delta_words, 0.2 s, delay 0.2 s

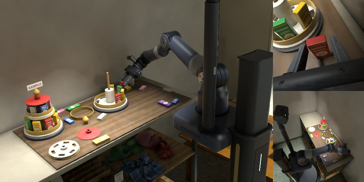R -135 812 1889, -69 53 -49, -58 -1 81, 46. Base. Camera 890, -3 42 91, 100 6 0

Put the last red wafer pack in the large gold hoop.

R left 3 up 5 near 4 tipaway 17 tipright 24 B500500500
